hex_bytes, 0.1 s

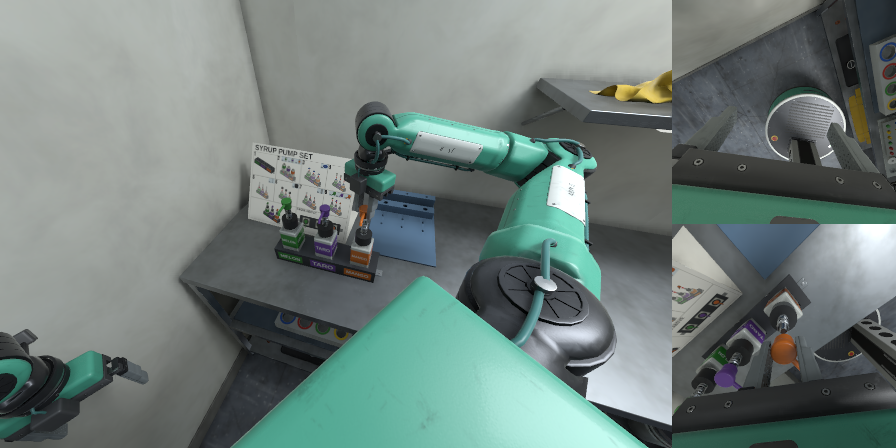R 73 371 430, 0 100 0, 68 0 -73, 28. L -423 517 65, 0 100 0, 77 0 64, 110. Base. Head -40 44. Camera 636, 0 70 72, 100 0 0

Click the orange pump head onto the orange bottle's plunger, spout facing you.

8177F8836800800800D60800800800800800800000800800800800800
